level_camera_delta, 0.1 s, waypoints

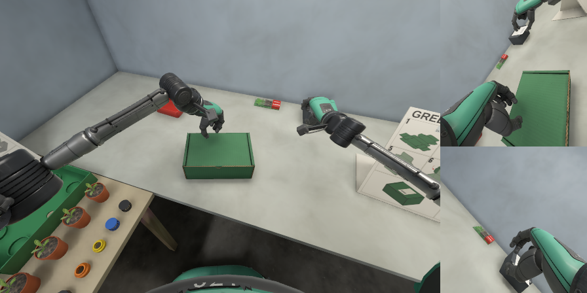R 325 433 521, 8 83 56, -5 -56 83, 31, tips 15 26 124, 23 76 125, 7 68 125, -10 40 66, -22 39 60. L -28 429 425, -5 100 -2, -69 -5 -72, 30, tips 16 -26 123, 21 -70 125, 4 -73 125, -13 -76 122, -27 -78 109. Base. Head -3 46. Camera 576, 0 76 64, 100 0 0

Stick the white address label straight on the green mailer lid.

R584495517529539492499t500498500i500496500m500502500r500500500l500500500 L464497525499530501512t499508501i500494501m500498501r500499500l500500500 B500500500 E496499
